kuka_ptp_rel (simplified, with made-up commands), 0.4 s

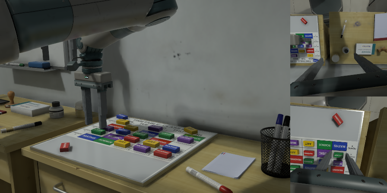R joints 102 29 -112 100 97 -72 80, 609 -131 801, 0 0 -100, 20 98 0, 56. L joints 106 17 -94 65 103 -97 48, 723 107 993, 0 0 -100, 0 100 0, 128. Torso joints 577. Base. Camera -201 -762 1107, 86 47 -22, 48 -88 -3

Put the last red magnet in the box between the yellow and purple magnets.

R: PTP_REL {A1 2.97, A2 2.54, A3 -2.10, A4 16.66, A5 -3.73, A6 2.47, A7 39.24}
L: PTP_REL {A1 -0.04, A2 -0.02, A3 -0.01, A4 -0.06, A5 -0.02, A6 0.02, A7 -0.04}
